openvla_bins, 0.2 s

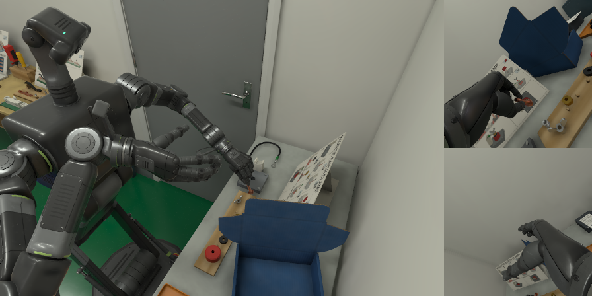R -49 -8 614, 77 -31 56, 61 61 -50, 96, tips 15 -12 123, 21 106 124, 4 106 125, -13 107 122, -28 104 102. L 95 131 1101, 45 83 32, -49 -7 87, 0, tips 15 -35 124, 16 -55 125, 6 -44 65, -10 -42 58, -22 -41 53. Base. Camera 962, 0 -75 -66

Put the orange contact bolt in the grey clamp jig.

128 128 128 128 128 128 255 128 128 128 128 128 128 128 128 128 128 128 128 128 128 128 139 109 150 139 98 134 2 128 128 128 128 128 128 128 128 128 128 128 128 128 128 128 128 128 128
